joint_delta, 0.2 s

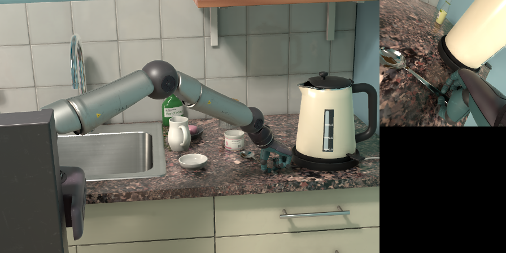R joints 63 77 2 42 4 24 0, 439 -665 183, 8 4 -100, 43 -91 0, 2, tips 18 32 107, 19 54 108, 6 43 70, -10 40 63, -21 39 56. Torso joints 871. Camera -1260 -211 920, 94 -11 -31, -13 -99 -3

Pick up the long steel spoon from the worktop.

R458414416686519405610498t500502498i500496498m500500499r500500499l500500499
